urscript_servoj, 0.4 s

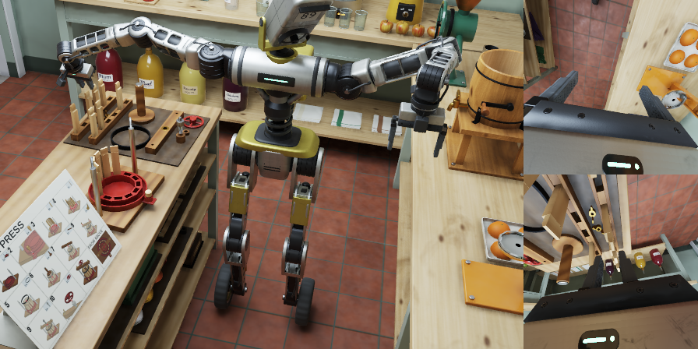R joints 77 115 -111 47 -90 82 -65, -99 -766 183, -49 2 -87, -4 -100 0, 28. L joints -7 119 21 95 121 -98 14, 366 423 427, 0 0 -100, 0 100 0, 110. Torso joints 480. Base. Camera 1711 254 1273, -79 -14 -60, -21 98 5
servoj([1.3357, 1.9994, -1.9433, 0.8117, -1.5640, 1.4232, -1.1349]) # right
rq_move(190) # right
servoj([-0.1263, 2.0839, 0.3632, 1.6556, 2.1032, -1.7183, 0.2530]) # left
rq_move(0) # left
set_torso([0.480])
set_base([0.000, 0.000, 0.0000])

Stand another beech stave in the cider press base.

servoj([1.3569, 1.9774, -1.9794, 0.7713, -1.5507, 1.4185, -1.1381]) # right
servoj([-0.1268, 2.0847, 0.3633, 1.6559, 2.1030, -1.7179, 0.2535]) # left
